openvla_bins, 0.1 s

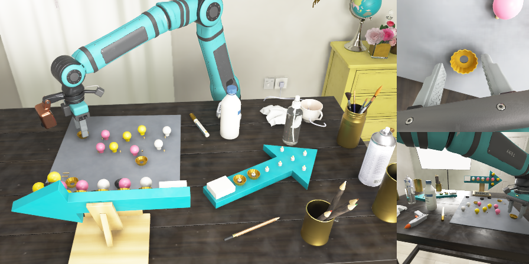R -403 -10 1345, 0 80 60, 56 50 -66, 51. Camera 834, 0 -80 -60

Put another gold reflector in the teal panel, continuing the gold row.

128 128 128 128 128 128 118
